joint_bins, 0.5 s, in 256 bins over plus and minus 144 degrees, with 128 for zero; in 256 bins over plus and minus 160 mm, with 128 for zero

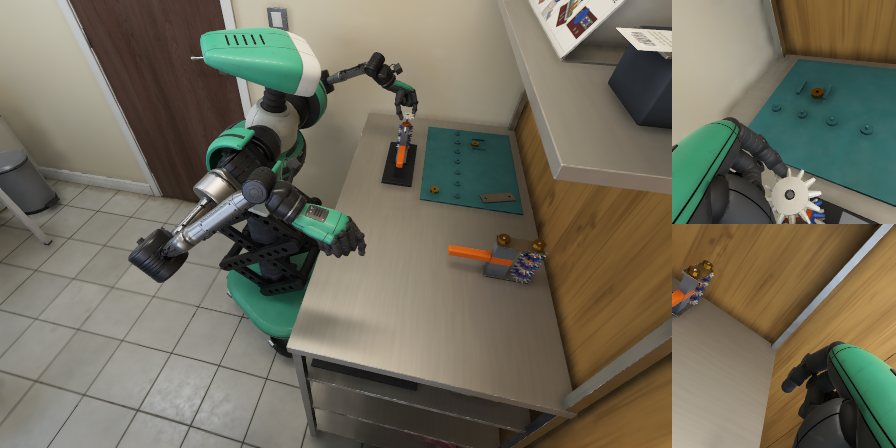R joints 141 113 -89 132 -95 75 -160, 414 -405 253, 31 1 -95, 95 0 31, 39, tips 15 10 125, 16 84 126, 7 44 74, -10 40 66, -21 39 59. L joints -18 70 56 138 61 -91 83, 436 378 166, 30 -27 -92, -66 -75 1, 28, tips 15 -16 124, 15 -73 125, 6 -44 63, -10 -42 57, -22 -41 52. Torso joints 169. Base. Camera 542 -860 815, -21 67 -71, 96 30 -1

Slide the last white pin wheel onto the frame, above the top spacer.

128 128 128 128 128 128 128 105 128 128 128 128 128 128 128 128 128 128 128 128 128 128 128 124 126 127 129 125 131 128 34 128 128 128 128 128 128 128 128 128 128 128 128 128 128 128 128 128 128 128
